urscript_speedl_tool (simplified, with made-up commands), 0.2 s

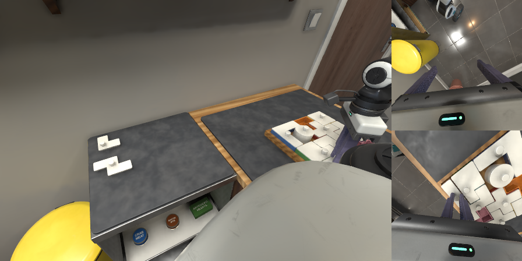R 425 406 361, 9 100 -3, 33 0 94, 16. L -467 351 -223, -1 100 0, 2 0 -100, 128. Base. Head -48 40. Camera 477, 0 64 77, 100 0 0

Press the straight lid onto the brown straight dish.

right: speedl(in_tool([0.004, -0.005, 0.000, 0.00, 0.00, 0.00]), a=5)
right: rq_move(254)
left: speedl(in_tool([0.000, 0.000, 0.000, 0.00, 0.00, 0.00]), a=5)
left: rq_move(0)
set_base([0.000, 0.000, 0.00])
set_head([0.00, 0.00])
